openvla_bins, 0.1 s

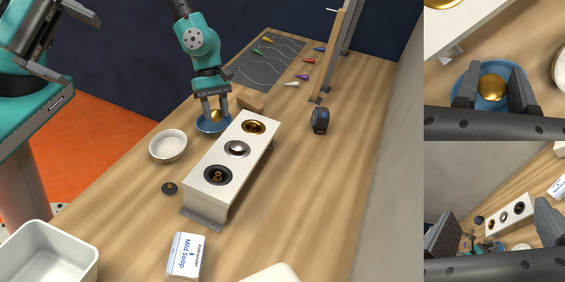R -209 -141 528, 90 43 2, -42 90 -12, 94. L 12 -74 945, 18 98 12, -95 21 -23, 36. Camera 612, 8 -76 -64

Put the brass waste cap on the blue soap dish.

128 128 128 128 128 128 255 128 127 129 127 128 129 82
